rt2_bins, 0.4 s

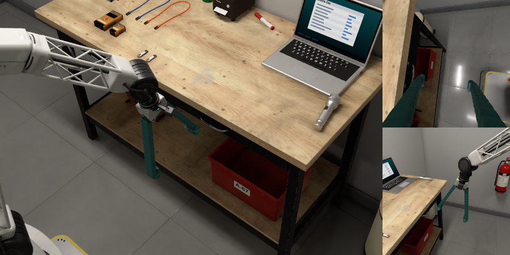R 659 -181 86, 24 0 -97, -97 1 -24, 190. Camera -112 -1041 1383, 50 49 -72, 66 -75 -5

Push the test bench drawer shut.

1 128 128 128 128 128 128 0
